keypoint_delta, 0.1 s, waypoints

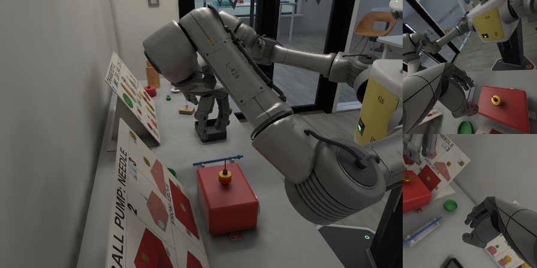R -15 343 858, 0 100 0, -86 0 -51, 22, tips 15 32 134, 25 69 136, 6 70 135, -11 44 71. L 18 320 597, 0 100 0, -61 0 -79, 44, tips 14 -21 134, 25 -80 136, 7 -81 135, -11 -44 71. Base. Camera 546, -1 48 88, 100 3 0

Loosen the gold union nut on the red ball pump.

R500499500504501502496501498t500500500i500500500m500500500r500500500 L500501499503499504497499497t500500500i500500500m500500500r500500500 B500500500
